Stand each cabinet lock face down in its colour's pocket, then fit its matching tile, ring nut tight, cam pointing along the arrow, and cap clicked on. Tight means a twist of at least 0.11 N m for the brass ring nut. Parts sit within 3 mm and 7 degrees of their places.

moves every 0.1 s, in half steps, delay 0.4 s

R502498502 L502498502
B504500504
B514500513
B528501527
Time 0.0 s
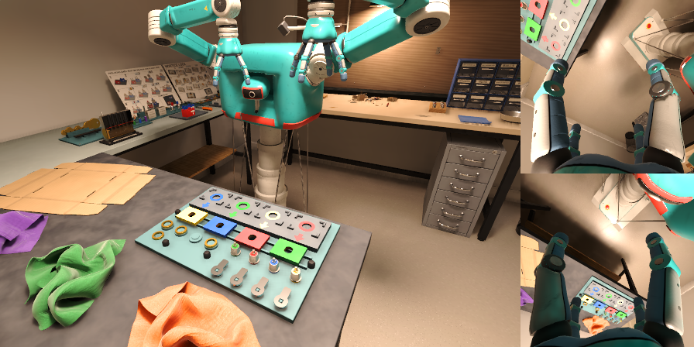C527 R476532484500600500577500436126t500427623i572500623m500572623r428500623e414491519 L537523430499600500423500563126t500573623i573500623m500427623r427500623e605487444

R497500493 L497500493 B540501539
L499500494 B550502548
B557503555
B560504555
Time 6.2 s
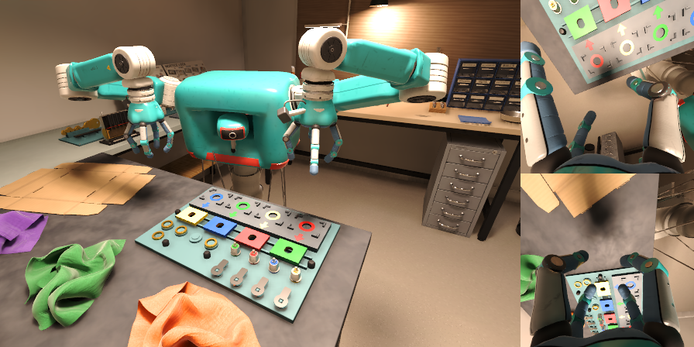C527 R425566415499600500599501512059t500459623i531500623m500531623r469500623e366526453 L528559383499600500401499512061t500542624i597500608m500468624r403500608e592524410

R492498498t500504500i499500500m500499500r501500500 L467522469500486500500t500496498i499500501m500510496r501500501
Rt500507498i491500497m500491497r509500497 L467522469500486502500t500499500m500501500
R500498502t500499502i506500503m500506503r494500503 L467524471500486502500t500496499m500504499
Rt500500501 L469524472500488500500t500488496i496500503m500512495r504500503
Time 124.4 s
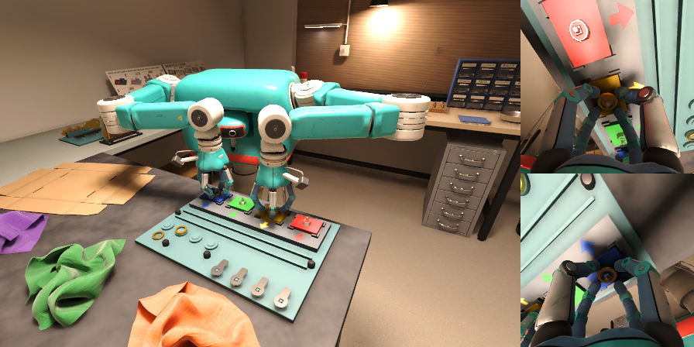C527 R468594410501600501529498596033t500477623i523500623m500523623r477500623e401545437 L508594385500600498504498400033t500523623i523500623m500477623r477500623e579541396

R500498500500398498500t500505500i495500500m500496500r504500500e500494500 L502496502502398500500t500497500i496500500m500504500r504500500
R502498502500436500500t500506500 L500498500500436500500t500496500i495500500m500505500
R502498502t500506500i494500500m500496500r504500500 L500500500500476500500t500496500i495500500m500505500r504500500
R500500502500496500500t500506500i494500500m500495500r505500500 L500500502t500496500i495500500m500505500r505500500
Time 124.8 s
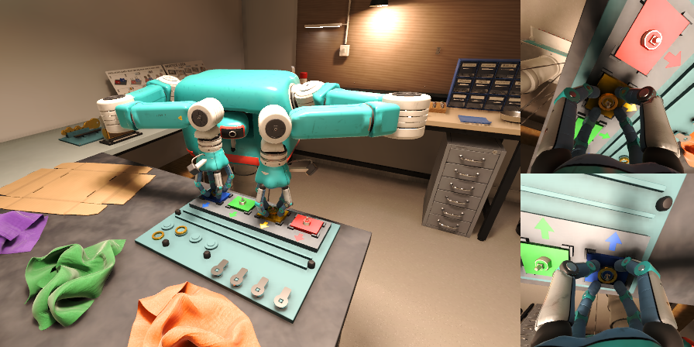C527 R467594409500600501448499586033t500477623i523500623m500523623r477500623e401545437 L508594385500600498577499436033t500523623i523500623m500477623r477500623e579540397

Rt500501499i499500499m500500501 Lt500496500i495500500m500501500r505500500
R500498502t500505498i493500497m500495498r505500498 Lt500498499i496500498m500505498r504500498
Rt500511494i485500492m500486493r514500493 Lt500492496i487500493m500514493r513500493
Rt500515492i479500489m500480489r519500489 Lt500487492i480500488m500522488r521500488
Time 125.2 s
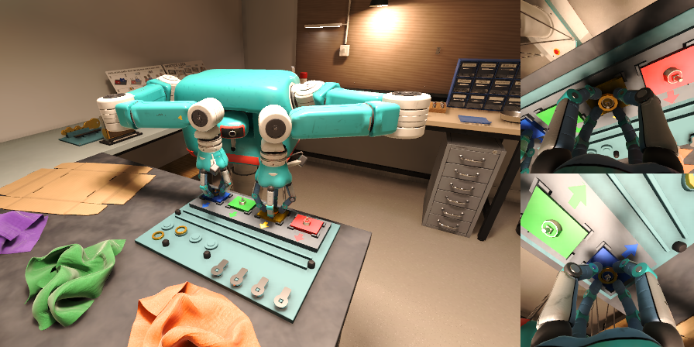C527 R468594409500600501414499551025t500482624i519500624m500520623r480500623e401544437 L508594385499600498598500481026t500520623i519500623m500481623r480500623e579540397

Rt500512494i483500491m500484492r515500492 Lt500485492i478500487m500523487r522500488
R502496502500526500500i484500492 L502496502500526500500
R502496502500570500500 L502496502498570500500i479500488
R500498502500600502500 L500496500498600500500
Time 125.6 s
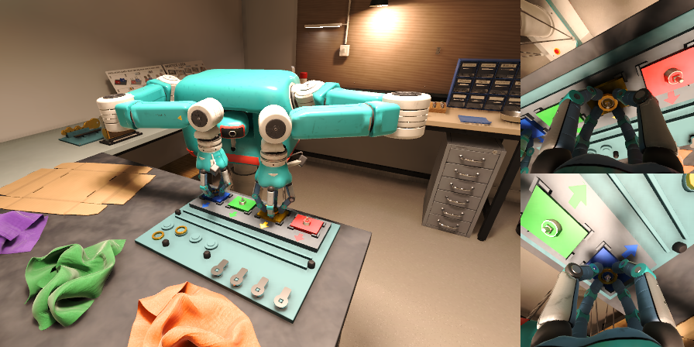C527 R467595409500600501414500551023t500483623i518500623m500519623r482500623e401544437 L508594385499600498598500481023t500519623i517500623m500482623r481500623e579540397

R500498502500608502500 L500496502498608500500e500494500
R502496502500610500500 L500498502498610500500
R502496502500612500500 L500496502498612500500
R502498502502610500500 L502498500498610500500
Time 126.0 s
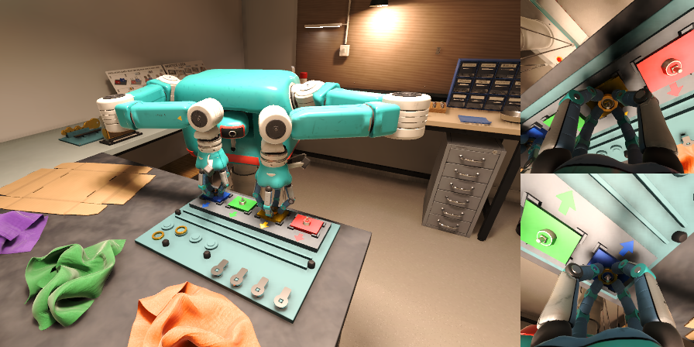C527 R467595409501600501429500570022t500484623i517500623m500519623r482500623e401544437 L508594385499600498591500458021t500518622i517500622m500483623r482500622e579540397

R502498502502610500500 L502496500498610502500
R502496502500612502500e502498498 L500496502498610502500
R502496502500610502500 L500496502498610500500
R502496502500610500500t500513493i482500490m500483491r517500491 L500496502498612500500e500494500
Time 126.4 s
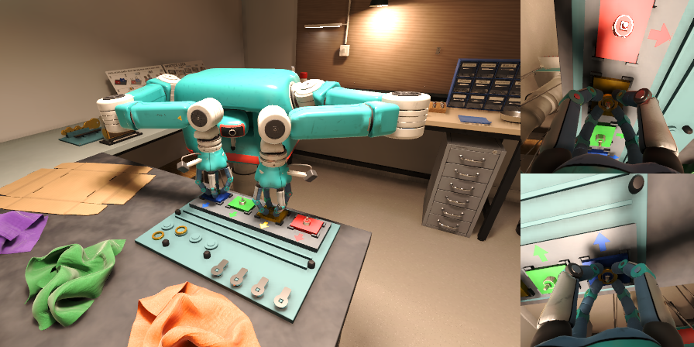C527 R467595409501600501504499600022t500483623i517500623m500519623r482500622e400545437 L508594385500600498530498405021t500518622i517500622m500483623r482500622e579540396

R502496502500610500500t500514493i479500489m500481490r519500490 L500496502498612500500
R502498502502612500500t500515492i478500488m500480489r520500489 L500496502498612502500
R502498500502612500500t500513493i482500490m500483491r517500491 L500500502500610502500
R502496500500610500500t500514493i480500489m500481490r519500490 L500498502500610500500
